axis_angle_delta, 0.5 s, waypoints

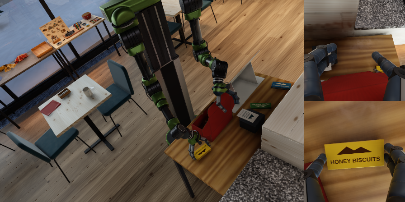R 521 -210 843, 34 1 -94, 4 -100 0, 118, tips 0 -68 145, 12 68 146, -12 68 146. L 559 32 1113, 65 -2 -76, 2 -100 5, 74, tips 0 46 145, 12 -45 147, -12 -45 147. Base. Camera 1230 -561 2102, -72 19 -66, 49 82 -30

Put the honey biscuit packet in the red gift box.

right position: -0.7 -0.7 1.9; rotation: -0.82 0.57 0.02 2.0; gripper: 10.0; thumb: 0.0 1.8 0.5; index: 0.0 -1.5 0.4; middle: 0.0 -1.5 0.3
left position: 0.1 0.0 0.0; rotation: -0.17 0.99 -0.03 0.1; gripper: 7.4; thumb: 0.0 0.0 0.0; index: 0.0 0.0 0.0; middle: 0.0 0.0 0.0
base: 0.0 0.0 0.0
